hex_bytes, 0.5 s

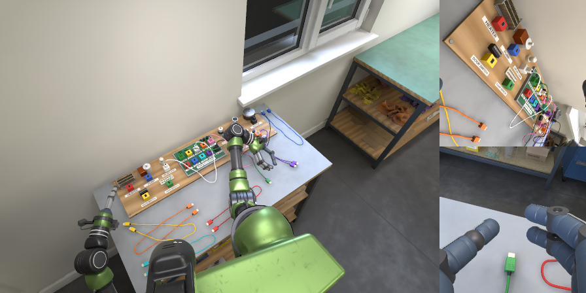R 225 1070 707, 59 42 -69, -66 -24 -71, 24, tips 0 -21 146, 12 20 147, -12 20 147. L -424 968 449, -8 62 78, 13 -77 63, 126, tips 0 76 145, 12 -74 147, -12 -74 146. Base. Camera 1995, -1 79 61, 100 2 0

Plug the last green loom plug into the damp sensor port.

7FB7E9808800800800CE98008008008008008008008008007EE80C80780080080000580080080080080080080080080080089D801
